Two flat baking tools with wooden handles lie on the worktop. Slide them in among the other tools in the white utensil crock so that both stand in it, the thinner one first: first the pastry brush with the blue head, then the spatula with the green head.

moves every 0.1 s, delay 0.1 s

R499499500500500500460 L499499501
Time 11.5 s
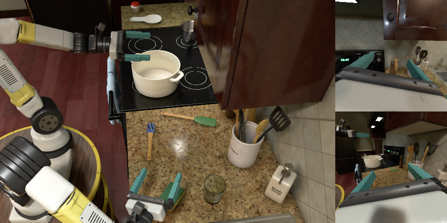C546 R495713386534507594592477469110e415646349 L482675509600507504502520402110e347633464

R499500501498500500460 L494501503500500502500
R498502503494500501460 L486503506500500504500
R497504508489500503500 L480506513499500508500
R496507515485500505462 L477510524499500512500
R496510523483500505500 L477514533499500514500
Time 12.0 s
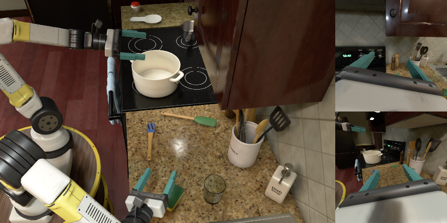C546 R494715390533523592593477472062e410642354 L475678515598519503500519402110e342635464

R495512530482499504500 L479517536499500515500
R494514536482499504500 L481518537500500515500
R493515541482500505500 L481518538500500514500
R493516544483500505500 L483518536499500515500
R492516545484500504500 L484516532499499516500
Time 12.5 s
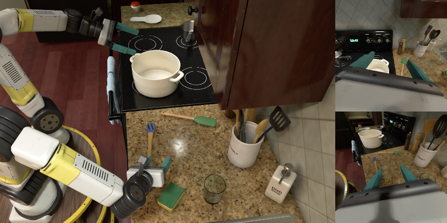C546 R492723411528554579596479481062e401635366 L465688536589545503494518402110e352632468

R492516545484500504500 L488512523500499514500
R492515545485500504500 L492507513500500510500
R492515545485500504500 L496503505500500506500
R492516545486499503500 L498501501500500503500
R492516545486500503500
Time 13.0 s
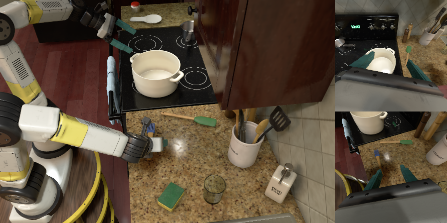C546 R488732436522577560597481488062e401633374 L462692543580560503492516402110e358631470

R492516545486500504500
R492516544486500504500
R492517543486500504500
R492517543485500504500
R492517543484500504500
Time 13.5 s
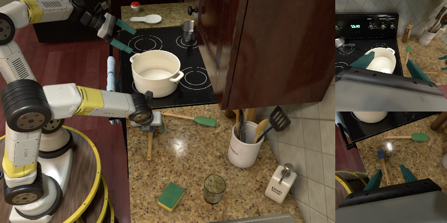C546 R485742462515592537599487493062e413636390 L462692543580560503492516402110e358631470

R492518542484500504500
R492518539483500504500
R493518534483500504500
R493517529483500504500
R494516522483500504500
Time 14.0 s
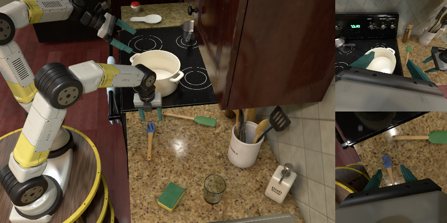C546 R482752483506600505600494497062e423647420 L462692543580560503492516402110e358631470

R496515515484500504500
R497512508487500504500
R498508501490500503500
R498504499494499501500
hold
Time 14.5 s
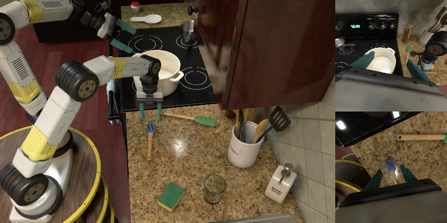C546 R481758487500598482600500498062e427659436 L462692543580560503492516402110e358631470

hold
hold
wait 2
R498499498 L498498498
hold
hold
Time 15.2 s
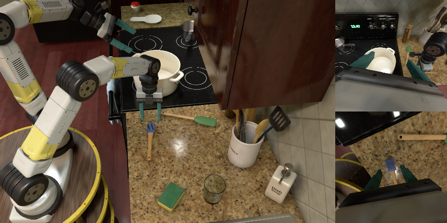C546 R480758487500598482600500498062e427658436 L461692543580560503492516402110e358631470

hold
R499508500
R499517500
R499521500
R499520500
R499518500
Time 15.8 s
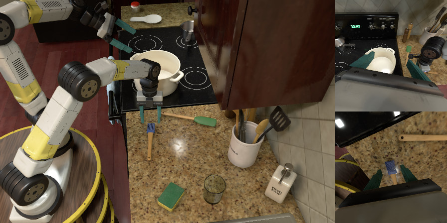C546 R480766488500598482600500498062e429661439 L462692543580560503492516402110e358631470

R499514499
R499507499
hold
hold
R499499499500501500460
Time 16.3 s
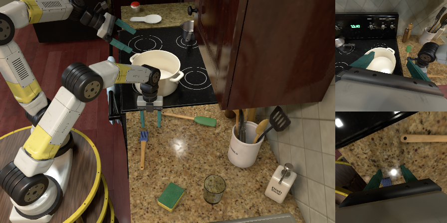C546 R480771488500598482600500498062e430663440 L461692543580560503492516402110e358631470

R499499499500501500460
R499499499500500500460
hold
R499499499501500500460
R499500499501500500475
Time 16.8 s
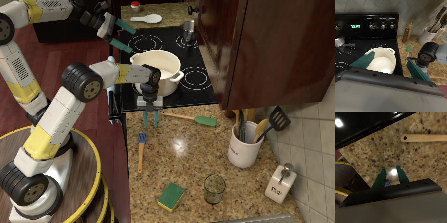C546 R480771488500598482600500497022e430663440 L462692543580560503492516402110e358631470

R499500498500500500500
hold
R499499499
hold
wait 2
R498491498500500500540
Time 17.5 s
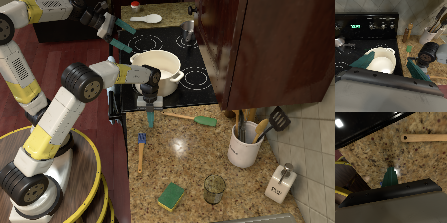C546 R480771488499598483600500497000e430663440 L462692543580560503492516402110e358631470

R496483495500500500540
R492480487500499500540
R487481479500499500540
R483487474500499500537
R482494473e491482479
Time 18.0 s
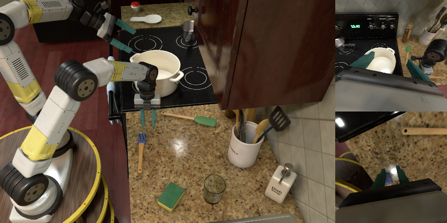C546 R476763481500598483600500498053e424654432 L461692543580560503492516402110e358631470

R485500477
R490504484500500500500
R494503492
hold
hold
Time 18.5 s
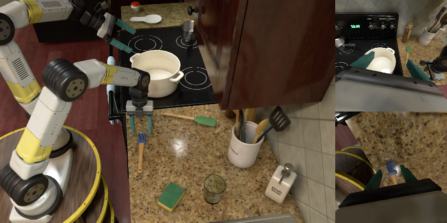C546 R470763473500598483600500499062e422649427 L462692543580560503492516402110e358631470

hold
R499508498
R500516498
R500517498
R499514498
R499508498
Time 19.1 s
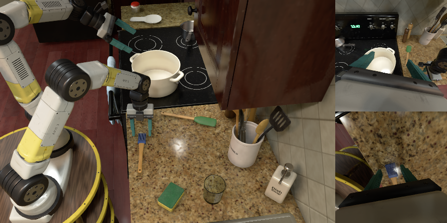C546 R470770472500598482600500499062e424652429 L462692543580560503492516402110e358631470

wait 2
R499499499500500500460
R499499499500500500460
R499499499500500500460
hold
R499499499500500500460
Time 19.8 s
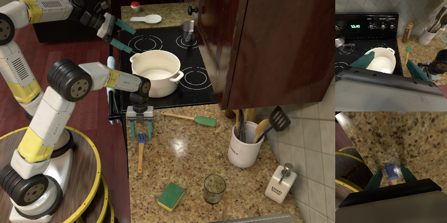C546 R470771472500598482600500499054e424652430 L461692543580560503492516402110e358631470

R499499499500500500464
hold
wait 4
R500491500502500499500
R501482500505500499500
R505473499509500498500
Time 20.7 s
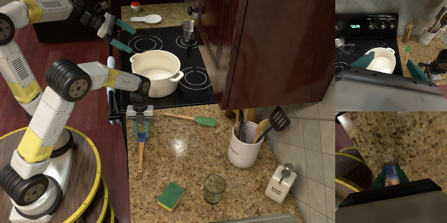C546 R471767472501599486600499499035e423650427 L462692543580560503492516402110e358631470

R510467497514500497500
R514465495517500497500
R517466492518501498500
R521467490518501498500
R524468488518500497500
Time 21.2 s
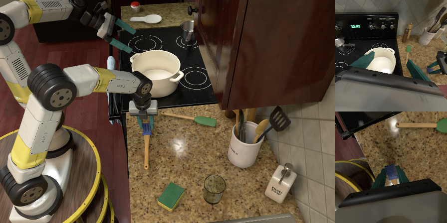C546 R480749469506598517600494497035e418640405 L461692543580560503492516402110e358631470

R525469485518500497500
R528469482518500498500
R530469479518500498500
R532469478518501498500
R533471476518501498500
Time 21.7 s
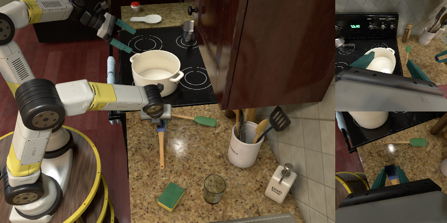C546 R496732459511587549599491494035e418638386 L462692543580560503492516402110e358631470

R534472475518500498500
R535473474518500498500
R534474473518500498500
R534475472517500498500
R535476471517500498500e523518474
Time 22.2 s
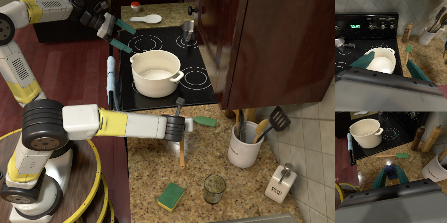C546 R516718444515565574599490490035e425643373 L462692543580560503492516402110e358631470

R535478470518500499500
R535478469518501499500
R534479469518501499500
R534480469518501499500
R534481469518501498500
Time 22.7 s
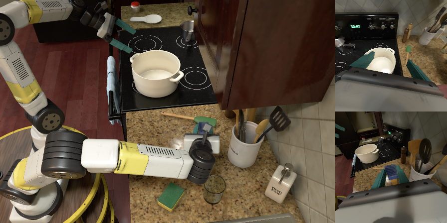C546 R535706427517536592599491486035e439657359 L462692543580560503492516402110e358631470

R533482469518501498500
R532483470519501499500
R531485472519501500500
R528486474519501500500
R526488475519501499500
